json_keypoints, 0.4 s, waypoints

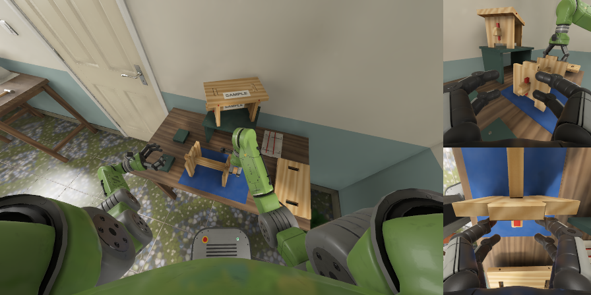R 446 -80 134, 3 4 -100, 95 -30 2, 63, tips 19 -41 147, 18 38 147, -18 40 147, -18 -40 147. L 506 302 174, 42 -91 0, -91 -42 0, 56, tips 18 36 136, 18 -36 136, -18 -36 136, -18 36 136. Base. Camera 104 1 830, 55 -1 -83, -1 -100 0
{"right": {"points": [442.2, -84.9, 254.0, 406.3, -67.8, 133.3, 485.8, -93.0, 134.9], "thumb": [18.5, -41.5, 146.7], "index": [18.4, 38.0, 146.8], "middle": [-18.4, 39.9, 146.8], "ring": [-18.4, -39.7, 146.8]}, "left": {"points": [455.4, 411.1, 173.7, 472.0, 286.4, 174.2, 540.5, 318.5, 174.0], "thumb": [18.0, 35.8, 135.6], "index": [18.4, -35.8, 136.0], "middle": [-18.4, -35.9, 135.9], "ring": [-18.4, 35.7, 136.1]}, "base": [0.0, 0.0, 0.000]}

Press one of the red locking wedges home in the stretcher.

{"right": {"points": [433.7, -123.4, 276.5, 383.3, -109.3, 155.9, 488.3, -130.9, 157.2], "thumb": [18.5, -51.8, 146.7], "index": [18.4, 51.2, 146.9], "middle": [-18.4, 51.8, 146.8], "ring": [-18.4, -51.1, 146.7]}, "left": {"points": [455.1, 410.9, 173.8, 471.5, 286.2, 174.4, 540.3, 318.3, 174.2], "thumb": [18.5, 35.3, 135.7], "index": [18.4, -36.3, 136.4], "middle": [-18.4, -36.2, 135.9], "ring": [-18.4, 35.6, 136.3]}, "base": [-0.1, 0.0, 0.000]}
